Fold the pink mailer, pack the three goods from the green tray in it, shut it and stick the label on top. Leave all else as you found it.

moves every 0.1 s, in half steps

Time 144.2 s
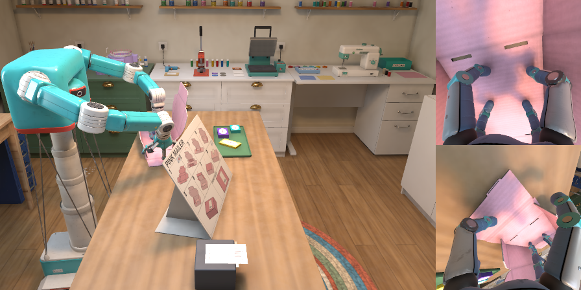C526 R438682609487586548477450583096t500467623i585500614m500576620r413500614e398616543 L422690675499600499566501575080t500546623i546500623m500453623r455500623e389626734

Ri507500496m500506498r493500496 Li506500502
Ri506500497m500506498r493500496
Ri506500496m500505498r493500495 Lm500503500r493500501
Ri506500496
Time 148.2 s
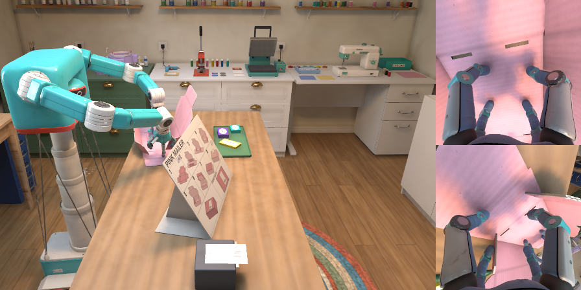C526 R435682624487586549477450583084t500451623i549500623m500549623r455500623e401618550 L422690675499600499567501574080t500546623i548500623m500453623r455500623e389626734

R518502494 Li504500500
R525496481r499500500
R528494471r499500500e482462448 Lr484500500
R525496469r498500499e481466447
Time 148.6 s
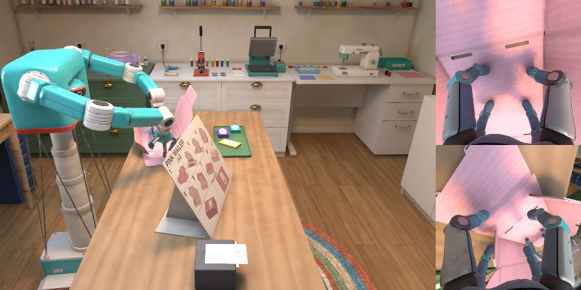C526 R437680620487586549477450583084t500451623i549500623m500549623r454500623e401617548 L422690675499600499567501574080t500546623i548500623m500453623r455500623e389626734

R524498466r498500500 Li503500501r483500499
R523502465r498500500
R523502465
R523502465
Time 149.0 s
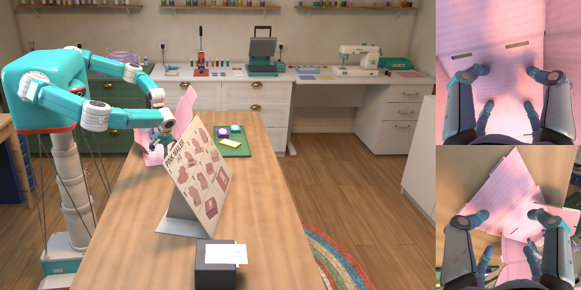C526 R439679613487586549477450583084t500451623i549500623m500549623r452500623e399616545 L422690675499600499567502574080t500546623i548500623m500453623r450500623e389626734

R521502473 L504532501503498502500i502500502m500501500r488500500
Lr489500500
Lr491500500
hold
Lr493500500
Li502500501r493500501
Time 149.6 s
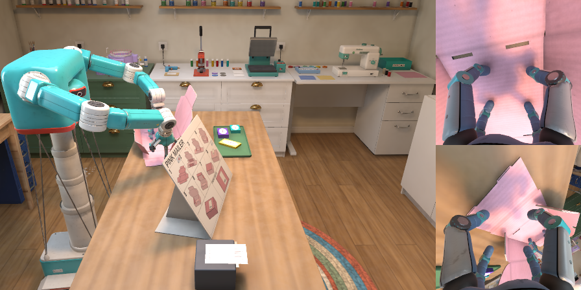C526 R440678610487586548477450583084t500451623i549500623m500549623r452500623e399615544 L422690675498600500567501575080t500546623i547500623m500453623r449500623e389626733

Lr494500501
Lr495500501
Li501500501r496500501
Lr497500501
Lr498500502
Lr499500502
R521502499495498496500t500495500i505500500m500505500r495500500 Lm500502501
R549484493482492481500t500487500i513500500m500513500r486500500 L504534501i500500502r500500502
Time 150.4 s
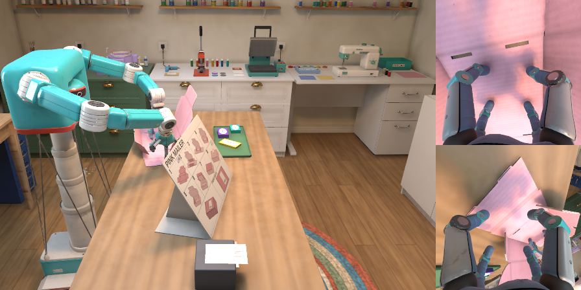C526 R440678610487587547476451584085t500451623i549500623m500549623r451500623e399615544 L422690675499600499567501575079t500546623i548500623m500454623r450500623e389626734

R578470485469488468500t500482501i520500500m500520500r479500500 Li499500502
R592472483468492472500e509436502 Lr501500501
R595484483474500482500t500490500r490500499e509450507 Li498500501m500501500
R596500482477506487500e509466512 Li498500501r502500501
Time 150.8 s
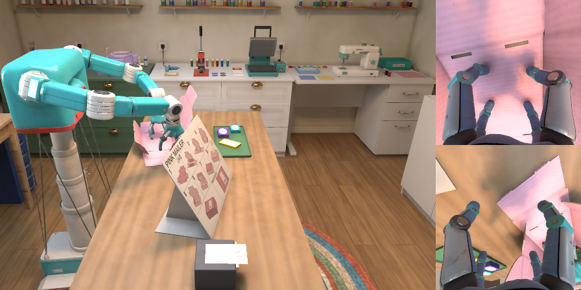C526 R455671607502596528463475589122t500432624i568500623m500568623r431500623e404607553 L422690675499600499567501575079t500546623i548500623m500454624r451500623e389626733

R595514476477508490500e507478513 Lr502500501
R591524475478504493500e506482518 Li497500501r503500501
R582536473477502494500 Lr503500501
R572540473478496495500 Li496500501m500501500r504500501
